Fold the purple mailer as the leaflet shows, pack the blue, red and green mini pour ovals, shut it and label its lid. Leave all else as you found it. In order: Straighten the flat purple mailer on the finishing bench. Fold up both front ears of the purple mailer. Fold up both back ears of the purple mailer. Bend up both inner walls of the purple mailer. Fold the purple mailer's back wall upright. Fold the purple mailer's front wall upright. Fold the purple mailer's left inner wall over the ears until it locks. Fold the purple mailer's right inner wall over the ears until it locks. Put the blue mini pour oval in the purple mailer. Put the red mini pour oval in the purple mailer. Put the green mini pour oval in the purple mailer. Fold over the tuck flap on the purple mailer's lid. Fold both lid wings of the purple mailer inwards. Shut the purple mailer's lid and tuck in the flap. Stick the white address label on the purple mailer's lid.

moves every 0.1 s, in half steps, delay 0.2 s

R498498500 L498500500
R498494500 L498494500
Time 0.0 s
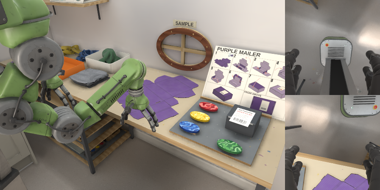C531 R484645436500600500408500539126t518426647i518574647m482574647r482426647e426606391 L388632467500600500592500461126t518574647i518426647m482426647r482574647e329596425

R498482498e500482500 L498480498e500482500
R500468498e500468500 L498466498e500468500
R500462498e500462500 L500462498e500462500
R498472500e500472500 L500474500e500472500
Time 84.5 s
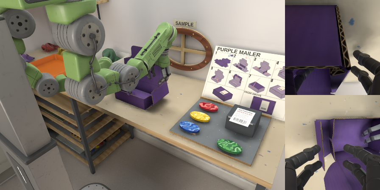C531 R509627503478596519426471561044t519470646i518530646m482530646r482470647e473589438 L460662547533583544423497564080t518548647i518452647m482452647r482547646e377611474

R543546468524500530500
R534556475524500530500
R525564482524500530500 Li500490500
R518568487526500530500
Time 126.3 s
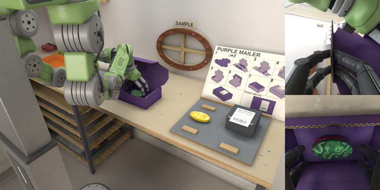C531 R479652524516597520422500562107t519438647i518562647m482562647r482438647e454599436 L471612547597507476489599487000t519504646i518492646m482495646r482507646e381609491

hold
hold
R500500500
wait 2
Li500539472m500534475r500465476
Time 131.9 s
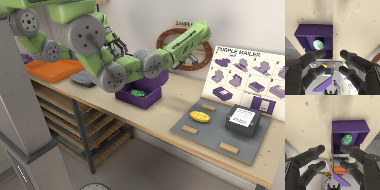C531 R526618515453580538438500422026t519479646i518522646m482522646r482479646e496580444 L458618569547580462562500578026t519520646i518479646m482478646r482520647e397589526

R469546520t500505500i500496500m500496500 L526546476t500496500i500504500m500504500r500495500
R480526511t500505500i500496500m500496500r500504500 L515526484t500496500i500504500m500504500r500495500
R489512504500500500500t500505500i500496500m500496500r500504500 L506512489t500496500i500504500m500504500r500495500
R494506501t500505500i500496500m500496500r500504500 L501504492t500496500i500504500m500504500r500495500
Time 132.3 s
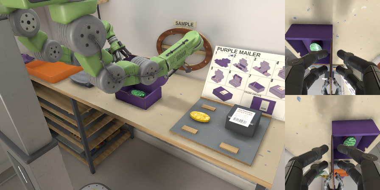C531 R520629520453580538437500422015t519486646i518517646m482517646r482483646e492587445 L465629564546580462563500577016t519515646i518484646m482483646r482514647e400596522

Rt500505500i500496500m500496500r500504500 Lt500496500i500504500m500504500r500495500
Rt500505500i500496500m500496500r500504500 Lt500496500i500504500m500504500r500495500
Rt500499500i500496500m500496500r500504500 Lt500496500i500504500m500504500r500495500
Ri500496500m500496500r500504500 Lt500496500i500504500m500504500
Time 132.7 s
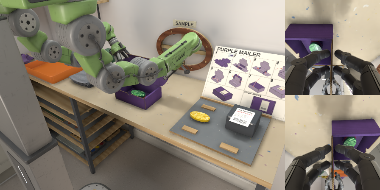C531 R519630520453580538437500422005t519492647i518512646m482512646r482487646e491588446 L466630563547580462563500578006t519510646i518488646m482488646r482509647e400597521

Ri500496500m500496500r500504500 Lt500496500i500499500m500504500r500499499
Ri500496500m500495500r500504500 Lt500498499i500505498m500504498r500494497
Ri500495500m500501500r500502500 Lt500493496i500514494m500513494r500485493
Rt500504499i500495498m500495498r500505498 Lt500488493i500522489m500520489r500477488
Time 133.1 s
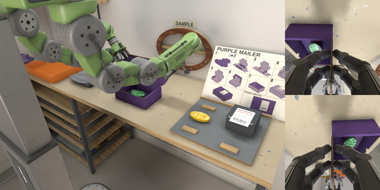C531 R519630520453580538437500422002t519490647i518508646m482509647r482491647e491588446 L466630564547580462563500578001t519506647i518489647m482490647r482507647e400597521

Rt500510495i500487493m500486493r500514493 Lt500487493i500522488m500521489r500477487
Rt500515492i500480488m500478488r500521488 Li500521489
Rt500515492i500480488m500478488r500522488
Rt500514493r500521489
R499496496m500479489 Lr500478488
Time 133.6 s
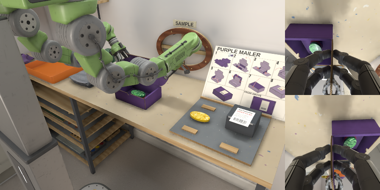C531 R519630521453580538437500422000t519492646i518506646m482507646r482493646e491588446 L466630563547580462563500578000t519506645i518492646m482492646r482505646e400597521

hold
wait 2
R493500491502520498500 L493502491502480498500
R486502484505540497500 L488502484503458496500
R479502479505550497500 L484502475503448496500
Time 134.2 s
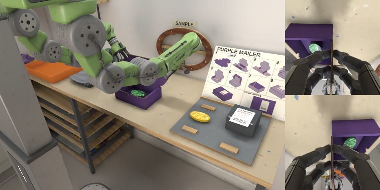C531 R519630520454580538437500423000t519492646i518506645m482507646r482493646e489590444 L466630564547580462562500578000t519506645i518492646m482492646r482505646e399599519

R477500480504552499500 L484502473503448496500
R478502485506552499500 L487504476503450494500
R479502489506552499500 L493504477503450494500
R479502493506552501500i500482490r500520489 L495506477503448494500i500518490r500479488
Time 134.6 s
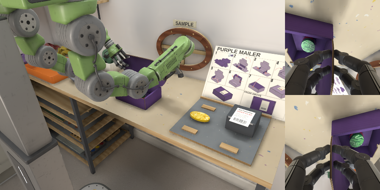C531 R517630518469580552416503446000t519492646i518505645m482507646r482493646e479598435 L464630560558579481535497594000t519506646i518493646m482491646r482505646e393607509

R477504492506552501500 L498506475501448494500
R477504494506552501500 L500508474501448492500
R476504496508550501500 L502508474501448492500
R476506498508550501500 L504508474499448492500
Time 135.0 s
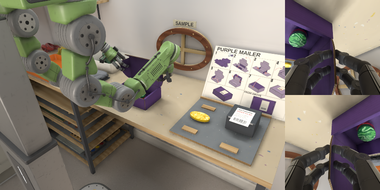C531 R513630516491577563402506480000t519492646i518505645m482507646r482493646e466605425 L462631557563577505500494600000t519507646i518494645m482491646r482505646e386614494

R476506498508552501500 L506508475499448492500
R478506501508552501500 L508508475499448492500
R477506503510550503500 L510508477500450490500
R479506505510550503500 L511508477500450490500t500486492i500517491
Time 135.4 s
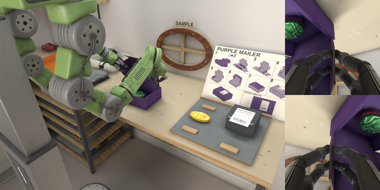C531 R509631515515574565401506516000t519492646i518505645m482507646r482493646e455608416 L462631553561574528464494593000t519507646i518494645m482492646r482505646e381618481

R479504507510550503500 L513508480500448490500
R480504509510550503500 L513508480500448490500
R481506507512548502500 L513508482500452488500
R480512499519536493500t500515492i500483491m500479488 L505516479509466481500
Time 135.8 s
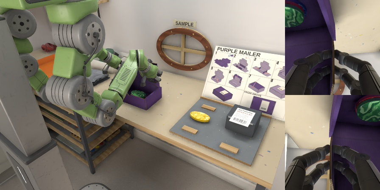C531 R506632515537571560413502550000t519492646i518505645m482507646r482493646e450609411 L464632550551570549433498574000t518507645i518493645m482492646r482505646e377619475

R479520489529522484500 L495524477522480475500
R479526479534508475500 L484530473532492473500
R482532475535496469500 L480536475536502473500
R488532474532484464500 L479538481540516478500
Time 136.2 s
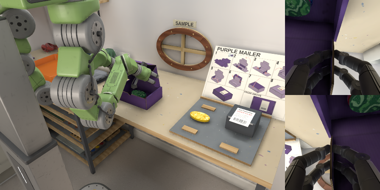C531 R503633515555561557429497571000t519492646i518505645m482507646r482493646e448611406 L464633547545560566416503554000t518506645i518493645m482491646r482505646e372620471

R491530476523478465500 L480536487539524484500
R494520487513484478500 L485526492526518492500
R497508495505492491500
hold
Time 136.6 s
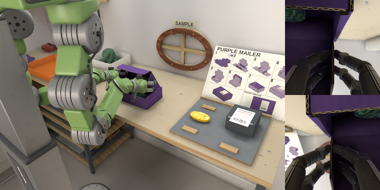C531 R500639511560533572423500564000t519492645i518505645m482507646r482493646e445614391 L460638543558533574421501561000t518506645i518493645m482491646r482505646e355620462

hold
R502500500t500511495i500486493m500484492r500516492
Rt500504499i500495498m500494498r500506498
R502498498500498500500t500499500i500501500m500501500r500499500
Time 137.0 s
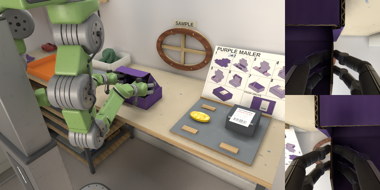C531 R500640510559529575421501562000t519492645i518505645m482506645r482493646e444614389 L460639543561529574423499564000t518506645i518493645m482492646r482505646e353619461

Ri500501500r500499500
R501500496t500499499i500502499m500501499r500498499
R495500491t500498499i500502499m500501499
R476500468498500500500t500494500i500507500m500506500r500493500 Li500518491m500521488
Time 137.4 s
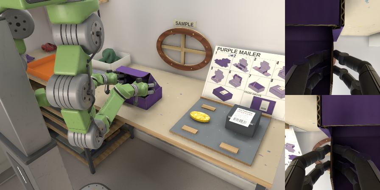C531 R500640510558529576421501561001t519490646i518508646m482509646r482492646e443614388 L460639543561529574423499564000t518506645i518493645m482492646r482505646e353619461

R458500445494500497500t500488501i500513501m500514500r500488501
R447500433491500495500t500484501i500517501m500518501r500483501
R453498434489502494500t500482501i500519501m500519501r500481501
R478498444485502492500t500486500i500516500m500514500r500485500
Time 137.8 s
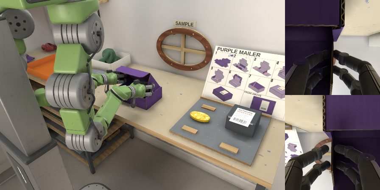C531 R496640504559530575421503561015t519484646i518514646m482515646r482485646e443612382 L460639543561529574423499564000t518506645i518493645m482492645r482505646e353619461

R509500455481502491500i500510500r500490500
R545500458477504490500t500497500m500504500
R569496458473504490500r500498500
R576478465461500492500
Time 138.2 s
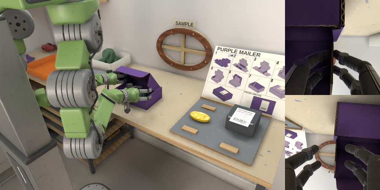C531 R491640492561535571422513561053t519465646i518534646m482534646r482466647e445608371 L460639543561529574423499564000t518506645i518493645m482492645r482505646e353619461

R566458478450496496500e462494551
R545438497447488500500e493512572
R526428514447480504500e521520586
R512422526446474506500
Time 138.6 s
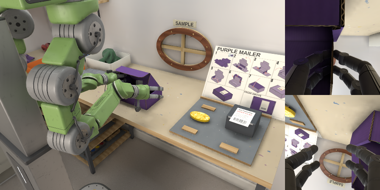C531 R505636484563549560423532555055t519464647i518535646m482535647r482465647e435605376 L460639542561529574423499564000t518506645i518493645m482492645r482505646e353619461

R503422533448472506500
R492428539450468507500
R481436544455464505500
R473450546459460504500
